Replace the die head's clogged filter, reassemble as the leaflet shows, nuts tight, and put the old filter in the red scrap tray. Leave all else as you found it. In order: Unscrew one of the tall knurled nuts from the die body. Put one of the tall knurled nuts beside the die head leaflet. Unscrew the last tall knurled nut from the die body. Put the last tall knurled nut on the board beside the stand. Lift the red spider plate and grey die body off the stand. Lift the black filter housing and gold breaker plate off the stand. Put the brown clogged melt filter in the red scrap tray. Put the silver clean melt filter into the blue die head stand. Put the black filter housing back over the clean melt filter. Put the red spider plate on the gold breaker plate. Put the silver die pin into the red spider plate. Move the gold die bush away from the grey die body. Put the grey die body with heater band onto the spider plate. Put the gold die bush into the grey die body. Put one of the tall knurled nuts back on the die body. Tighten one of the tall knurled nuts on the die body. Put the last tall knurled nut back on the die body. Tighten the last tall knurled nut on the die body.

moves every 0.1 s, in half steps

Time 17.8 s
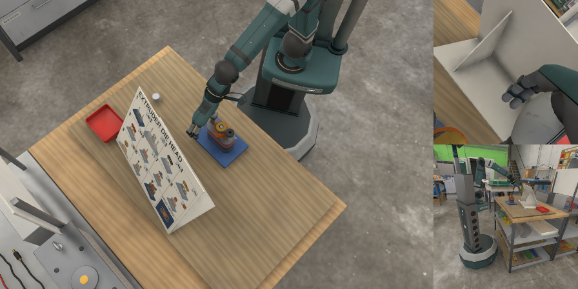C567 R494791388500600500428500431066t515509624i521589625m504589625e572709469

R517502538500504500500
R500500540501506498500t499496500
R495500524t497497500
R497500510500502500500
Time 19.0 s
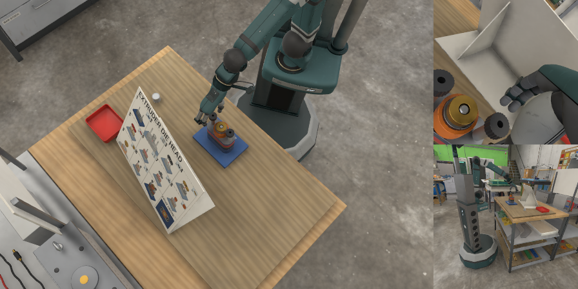C567 R499791399500600500425500433057t515509625i521580625m504582625e580708477

R505500504t500504500i500495500m500495500
Rt500504500i500495500m500495500
R500500500t500504500i500495500m500495500
Rt500504500i500495500m500495500
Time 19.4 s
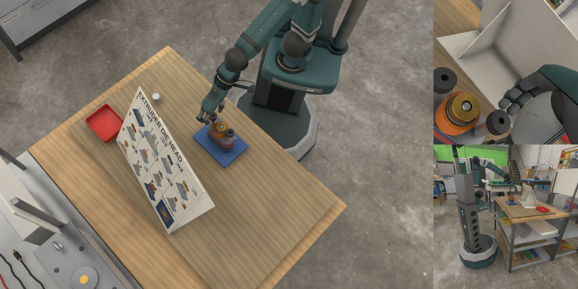C567 R500791399500600500426500433047t515513625i521574625m504576625e581708477

Rt500504500i500496500m500495500
Rt500505500i500496500m500495500
Rt500505500i500496500m500495500
Rt500505500i500496500m500495500
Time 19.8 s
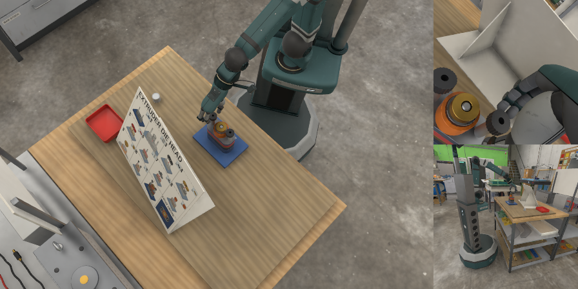C567 R500791399500600500426500433036t516518625i521569625m504570625e581708477

Rt500505500i500496500m500495500
Rt500505500i500496500m500495500
Rt500505500i500495500m500495500
Rt499505500i500501500m500495500
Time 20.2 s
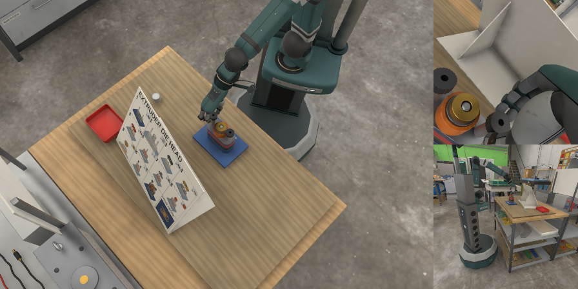C567 R500791399500600500426500433026t516524625i521565625m504564625e581708477

Rt499501500m500495500
Rt500504499i500497499m500499499
Rt501510498i500492499m500498499
Rt501511497m500498498
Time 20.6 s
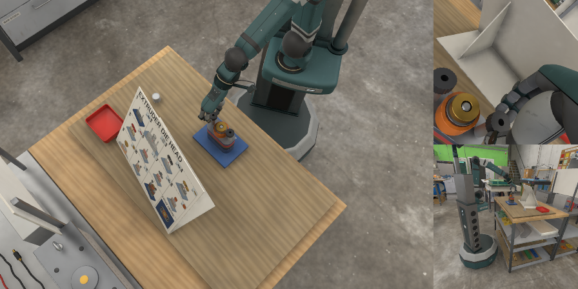C567 R500791399500600500426500433023t516525625i521565626m504563625e581708477

Rt501512497i500493498m500496498
Ri499492497
hold
Ri499492498
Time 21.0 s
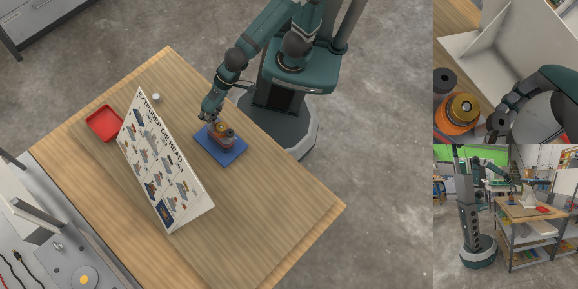C567 R500791399500600500426500433022t516526624i521564625m504562625e581708477

R500496500t501512497
R500492500
R500486500
R500482500i500491497
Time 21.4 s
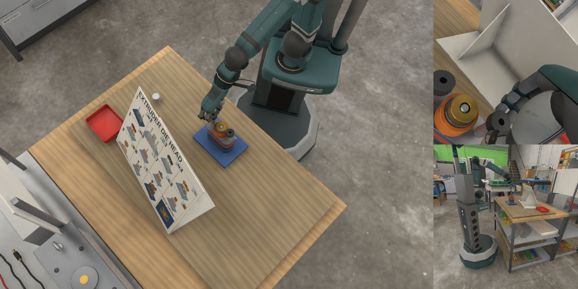C567 R500789399500600500426500433022t516526624i521565625m504562625e581708477

R500486500m500495498
Rt500513497i499490497
Rt501515496i499490497
hold
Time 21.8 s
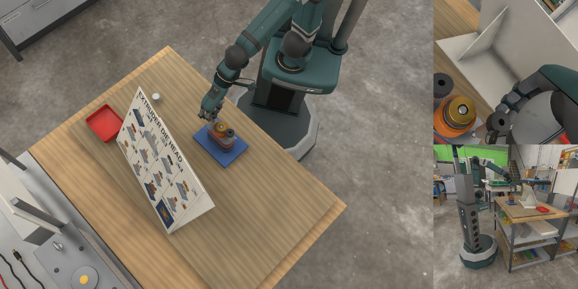C567 R500788399500600500426500433022t515526624i521564625m504562625e581708478

R500496500
R498478496m501495498
R496460489500498500500
R488458458500494500500
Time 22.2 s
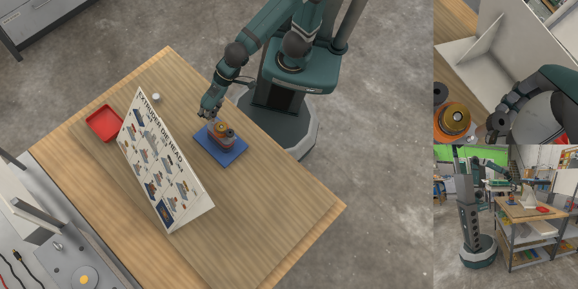C567 R499782397500600500426500432022t515526624i521564625m504562625e582708478

R479470424500490500500
R476506405500488500500
R480538404500488500500
R486564409500490500500
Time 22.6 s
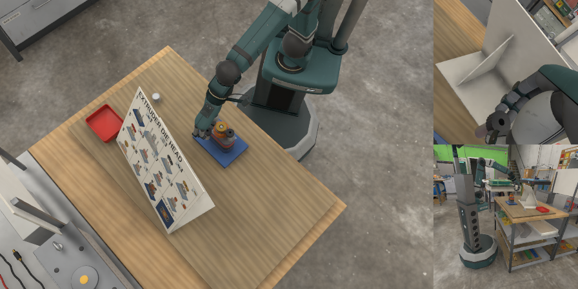C567 R494785378500600501432501426022t515526624i521564625m504562625e571709466

R490578417499490502500
R495590429499492502500
R497598442497494500500
R498600459497496500500
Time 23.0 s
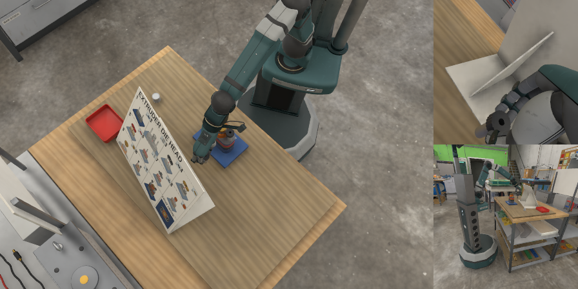C567 R493804365500600501436501423022t515526624i521564625m504562625e561715452

R501594474
R503568490
R503540497
R502518501
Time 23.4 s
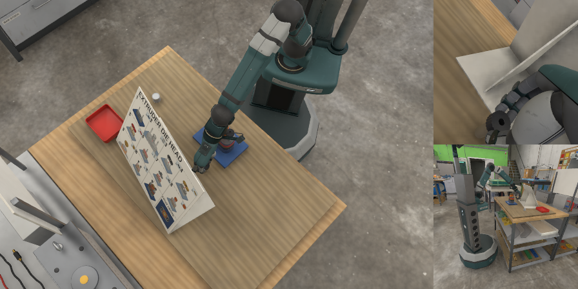C567 R493817362500600500437500423022t515526624i521564625m504562625e556719446

hold
hold
R500500500t501512497i499491498m500496499
R500502500t500505499i500497499m500498499
R500500500t500499500i500501500m500501500
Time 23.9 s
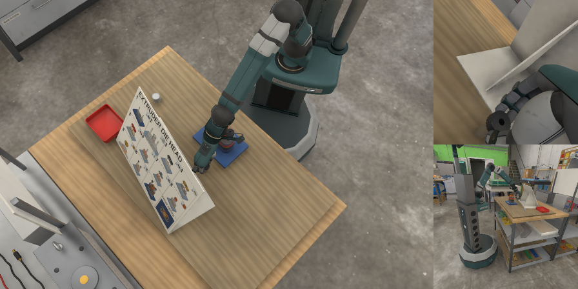C567 R493817362500600500437500423022t515526624i521564625m504562625e556719446

R500496500t500497500i500503500m500503500
R500482500t500495500i500505500m500505500
R502462501t500485500i500516500m500519500
R505436504t500480500i500523500m500525500
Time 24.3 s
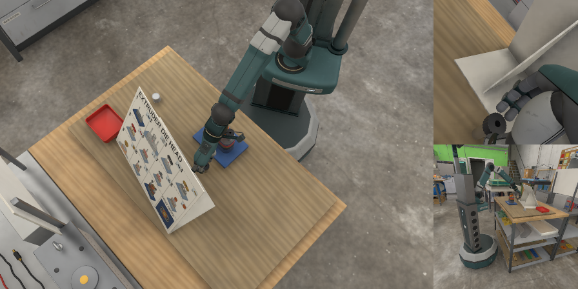C567 R493813362500600500437500423035t515520624i522571626m504569625e557718447

R509418508t500484500i500518500m500520500
R517410517
R527410526501498498500
R537412534
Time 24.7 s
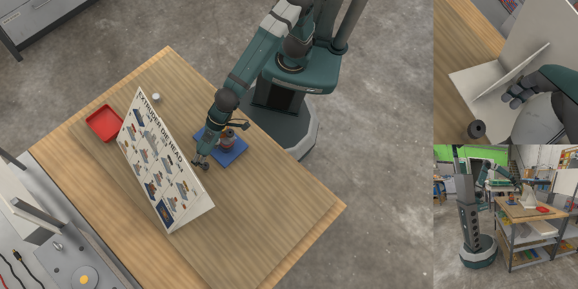C567 R497795366500600500437500422070t515504624i522589626m504589625e564713456

R543420542500498500500
R553436551500498500500
R560458557501496498500
R553502551
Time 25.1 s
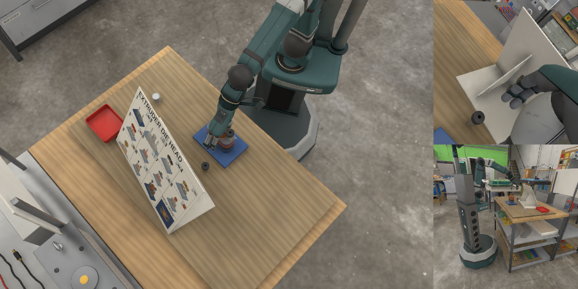C567 R507781376500600499438499421070t515504624i522589626m504589625e575709469

R540542540
R521554521
R509544508
R502524501
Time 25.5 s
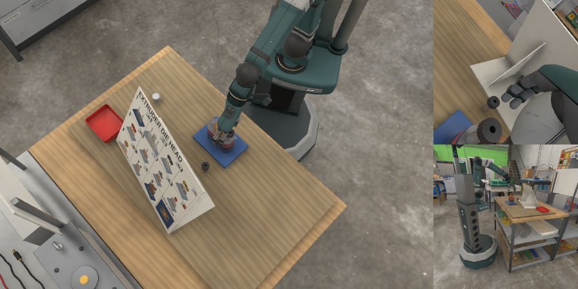C567 R513790382500600500439500421070t515504624i522589626m504589625e578708473

hold
hold
R500500500
R496500499
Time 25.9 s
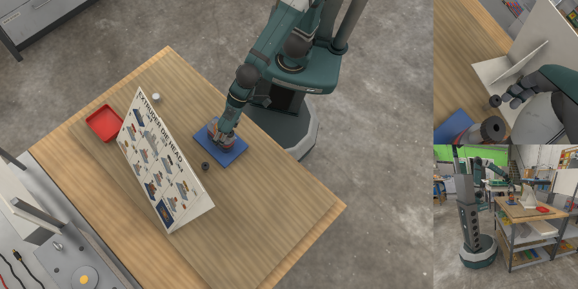C567 R513791382500600500439500421070t515504624i522589626m504589625e578708473

R475502492500502500500
R452502482500506500500
R453502472
R468500467t500502500
